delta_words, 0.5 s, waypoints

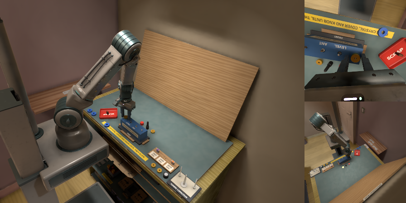R -111 787 992, 1 100 0, -87 1 48, 36. Base. Camera 1700, 4 56 83, 100 -7 0

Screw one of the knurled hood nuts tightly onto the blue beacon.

R left 1 up 1 ccw 7 close 36 B500500500
